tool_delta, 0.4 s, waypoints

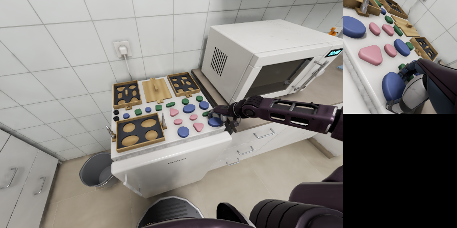R 219 493 369, 0 100 0, -61 0 79, 49, tips 13 9 105, 20 72 106, 5 69 105, -8 34 55, -18 33 49. Base. Camera 513, 0 77 64, 100 0 0

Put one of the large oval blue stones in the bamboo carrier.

R504498491500500500483t501517498i499492499m500492498r500500497l501500497 B501500500
